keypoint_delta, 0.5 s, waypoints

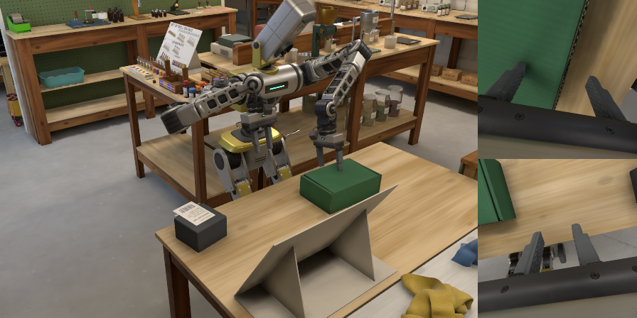R 74 626 1305, 15 96 -21, -82 0 -57, 40. L 325 759 1425, 13 97 -21, -53 25 81, 85. Base. Camera 842, 0 46 89, 100 1 0

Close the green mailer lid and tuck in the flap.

R500500500501501500501501500 L500513499502500498498502505
